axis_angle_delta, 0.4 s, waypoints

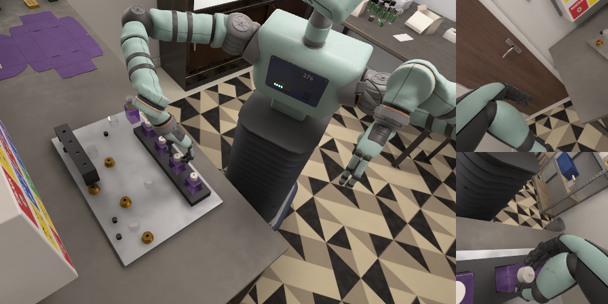R 473 -193 91, 14 -11 -98, -32 94 -15, 27, tips 13 19 104, 20 59 105, 5 60 105. L 413 227 311, 0 0 -100, -100 0 0, 81, tips 13 10 103, 18 -89 104, 3 -90 105. Base. Camera 905 119 784, -60 -22 -77, -49 86 14

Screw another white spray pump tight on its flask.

right position: -0.1 -0.1 0.0; rotation: 0.00 0.01 1.00 44.5; thumb: 0.0 0.0 0.0; index: 0.0 0.0 0.0; middle: 0.0 0.0 0.0
left position: 0.0 0.0 0.0
base: 0.0 0.0 0.0
